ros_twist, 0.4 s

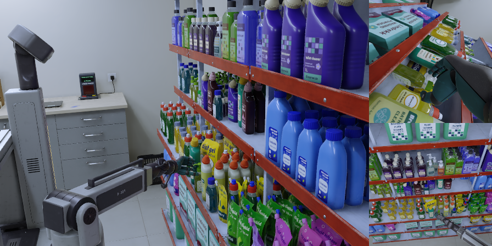R 602 458 111, 94 -7 -35, 8 100 0, 50, tips 15 15 122, 21 80 123, 4 81 122, -12 81 120, -28 82 106. Base. Camera 173 -1163 832, 22 94 -27, 97 -24 -4

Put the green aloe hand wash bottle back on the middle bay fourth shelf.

twist: {linear: {x: 0.024, y: -0.005, z: -0.073}, angular: {x: 0.01, y: 0.00, z: 0.05}}
gripper: {position: 0.051}
thumb: {thumb_x: 0.000, thumb_y: 0.000, thumb_z: 0.000}
index: {index_x: 0.000, index_y: 0.000, index_z: 0.000}
middle: {middle_x: 0.000, middle_y: 0.000, middle_z: 0.000}
ring: {ring_x: 0.000, ring_y: 0.000, ring_z: 0.000}
little: {little_x: 0.000, little_y: 0.000, little_z: 0.000}
cmd_vel: {linear: {x: 0.000, y: 0.000}, angular: {z: 0.000}}
